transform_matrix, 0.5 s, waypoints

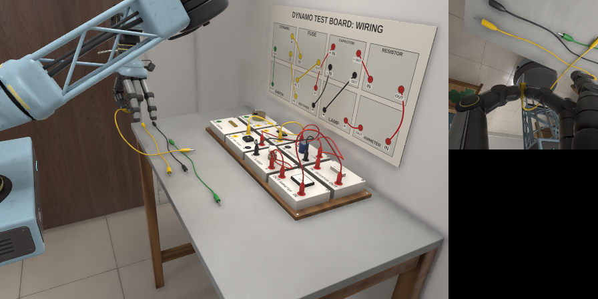R 451 418 112, -15 -13 -98, 32 -94 8, 4, tips 0 -16 159, 30 96 176, 0 11 161, -30 95 176. Camera 241 -652 503, 42 79 -46, 89 -46 0
matrix: 0.935 0.321 -0.150 0.451 0.304 -0.944 -0.129 0.418 -0.183 0.075 -0.980 0.112; gripper: 0.004; thumb: 0.000 -0.016 0.159; index: 0.030 0.096 0.176; middle: 0.000 0.011 0.161; ring: -0.030 0.095 0.176

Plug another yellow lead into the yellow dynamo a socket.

matrix: 0.935 -0.115 -0.334 0.585 -0.133 -0.991 -0.030 0.377 -0.328 0.072 -0.942 0.110; gripper: 0.001; thumb: 0.000 -0.005 0.152; index: 0.030 0.094 0.176; middle: 0.000 -0.005 0.150
